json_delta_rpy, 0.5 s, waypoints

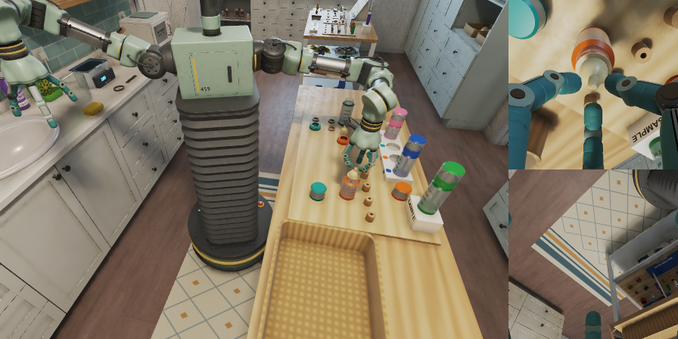R 321 -468 393, 0 0 -100, 0 100 0, 142, tips 0 -82 147, 71 41 147, -71 41 147. L 410 457 170, 0 0 -100, -76 65 0, 25, tips 0 20 146, 18 -10 146, -18 -10 146. Base. Camera 1047 31 780, -73 8 -68, 12 99 0

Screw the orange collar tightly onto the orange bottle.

{"right": {"position": {"x": -0.2, "y": 0.0, "z": 0.1}}, "left": {"position": {"x": 0.4, "y": 0.7, "z": 28.6}, "rotation": {"roll": 0.1, "pitch": -0.1, "yaw": 0.0}, "grip": 0.21, "thumb": {"thumb_x": 0.0, "thumb_y": 2.3, "thumb_z": 0.0}, "index": {"index_x": 1.7, "index_y": -1.2, "index_z": 0.1}, "middle": {"middle_x": -2.6, "middle_y": -1.3, "middle_z": 0.0}}}
